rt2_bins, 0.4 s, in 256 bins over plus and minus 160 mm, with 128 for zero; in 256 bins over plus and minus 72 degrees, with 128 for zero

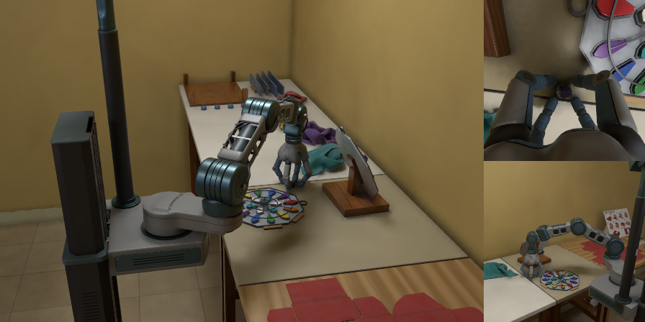R 525 332 18, 0 0 -100, -81 59 0, 44, tips 0 -32 157, 32 0 157, 0 32 157, -32 0 158. Base. Camera 20 -1304 884, 17 89 -42, 98 -19 0

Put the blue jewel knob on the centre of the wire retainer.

0 128 128 128 128 128 128 204 128 134 128 122 128 128 128 122 127 134 128 128 128 128 128
